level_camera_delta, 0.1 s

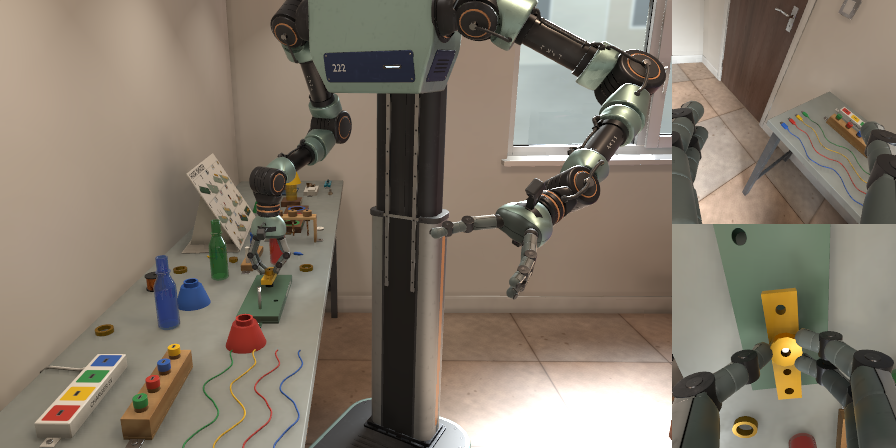R -185 505 1314, -4 100 1, -100 -4 9, 18, tips 0 -18 145, 12 17 146, -12 16 146. L 205 276 748, -79 29 -54, -61 -32 73, 126, tips 0 75 145, 12 -74 147, -12 -74 147. Base. Camera 577, -1 28 96, 100 2 0

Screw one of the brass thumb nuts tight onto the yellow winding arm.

R499500499500558500485t500517493i500487496m500490497 L500500500500500500500 B500500500
